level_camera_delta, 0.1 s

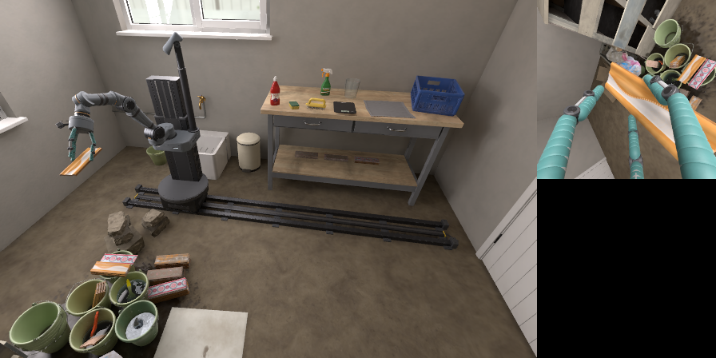R -930 691 1068, 3 69 -73, -88 36 31, 88. Base. Camera 1704, 0 61 79, 100 0 0

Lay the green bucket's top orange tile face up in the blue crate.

R500481501500500500486 B500500500
